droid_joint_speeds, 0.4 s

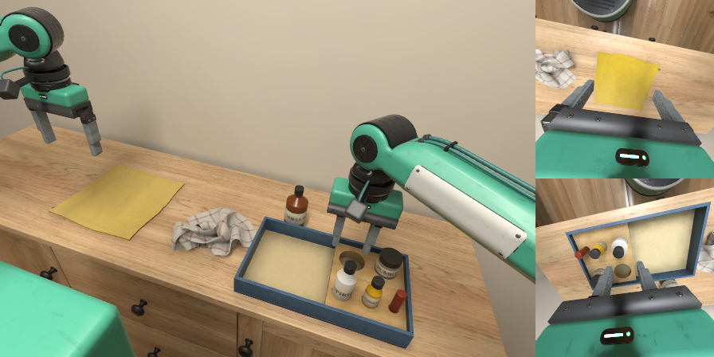R joints 101 64 -92 117 98 -96 54, 498 -316 148, -1 -1 -100, 0 100 -1, 44. L joints 115 58 -95 118 109 -98 60, 480 273 226, 0 0 -100, 0 100 0, 110. Torso joints 527. Base. Camera 71 -267 561, 78 22 -58, 32 -95 7

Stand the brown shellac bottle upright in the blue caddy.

[-0.05, -0.53, 0.06, -0.67, -0.03, -0.03, -0.13, 0.60, 0.00, 0.00, 0.00, 0.01, 0.00, 0.00, 0.00, 0.00, 0.002, 0.000, 0.000, 0.000]
